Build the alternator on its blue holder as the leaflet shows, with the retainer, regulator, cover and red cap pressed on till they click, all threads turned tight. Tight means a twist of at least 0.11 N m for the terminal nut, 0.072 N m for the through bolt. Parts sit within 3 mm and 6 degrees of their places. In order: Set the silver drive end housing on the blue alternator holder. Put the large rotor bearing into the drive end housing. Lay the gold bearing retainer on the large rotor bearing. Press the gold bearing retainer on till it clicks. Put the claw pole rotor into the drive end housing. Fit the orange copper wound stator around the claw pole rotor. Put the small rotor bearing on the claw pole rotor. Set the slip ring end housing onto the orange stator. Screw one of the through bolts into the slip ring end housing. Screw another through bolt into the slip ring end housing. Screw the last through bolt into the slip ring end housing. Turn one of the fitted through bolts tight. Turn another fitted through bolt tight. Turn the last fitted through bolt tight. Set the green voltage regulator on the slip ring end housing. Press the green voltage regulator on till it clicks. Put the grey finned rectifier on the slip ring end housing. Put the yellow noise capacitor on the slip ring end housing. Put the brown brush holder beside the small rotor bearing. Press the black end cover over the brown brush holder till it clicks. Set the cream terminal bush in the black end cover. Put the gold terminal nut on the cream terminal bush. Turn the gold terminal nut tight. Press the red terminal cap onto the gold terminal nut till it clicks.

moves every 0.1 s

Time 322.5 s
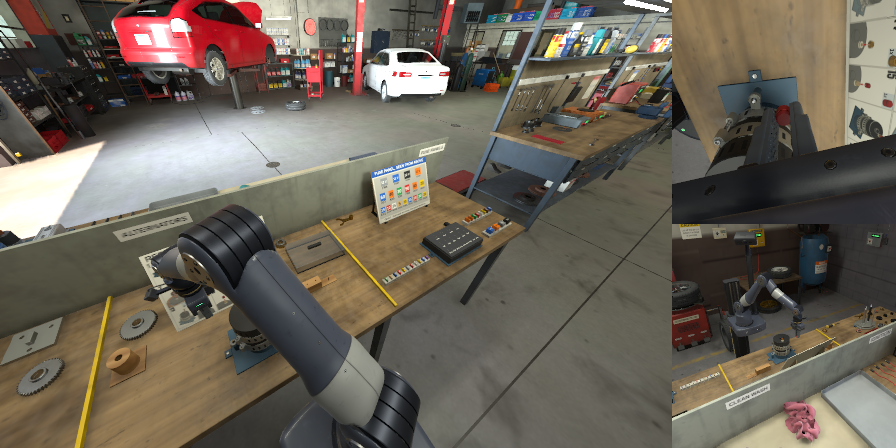C539 R403660341500600500436500577015e462555306

R539472515
R543479517
R546485518
R545489518
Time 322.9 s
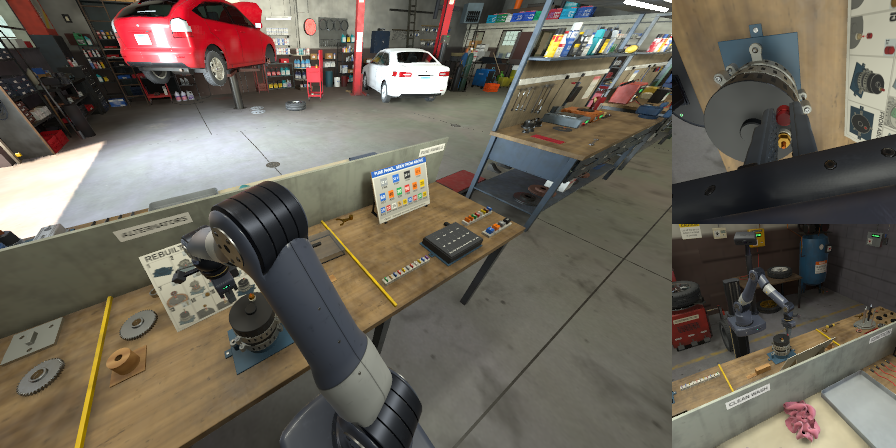C539 R422652349500600500435500576015e475546305

R536496514
R526503510
R516504506
R509502503
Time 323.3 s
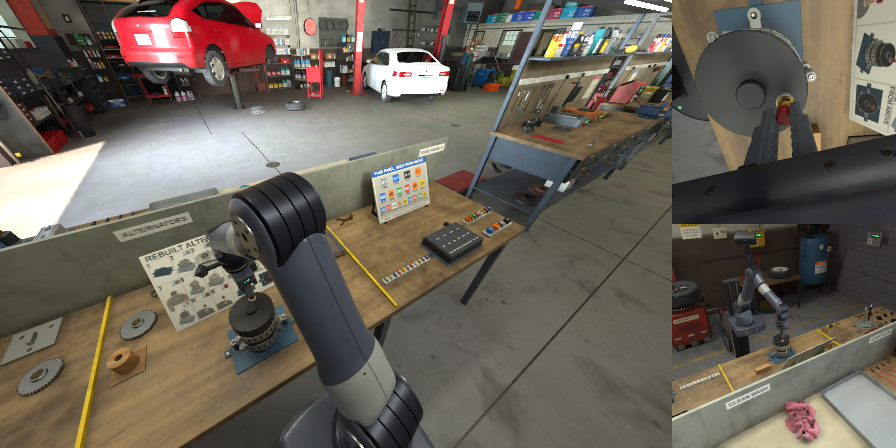C539 R431652352500600500435500576015e481543306

hold
R501500500
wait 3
R501501500
R500503500499500500500
